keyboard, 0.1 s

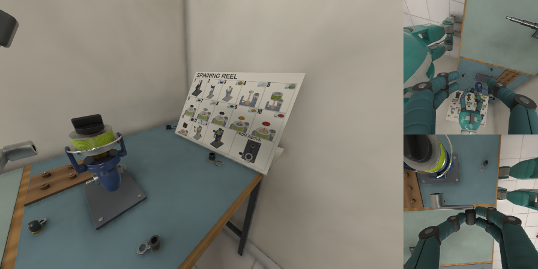R -213 84 83, 2 100 -2, 72 -3 -69, 14, tips 0 -16 145, 12 16 145, -12 15 146. L -337 -13 -112, 33 88 34, -82 10 56, 50, tips 0 38 146, 12 -29 147, -12 -29 147. Base. Head -46 26. Camera 274, 0 43 90, 100 0 0

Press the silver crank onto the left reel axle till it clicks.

R> x14 L> d3 f5 w11 q5 l5 x12 index 0 2 0 middle 0 2 0
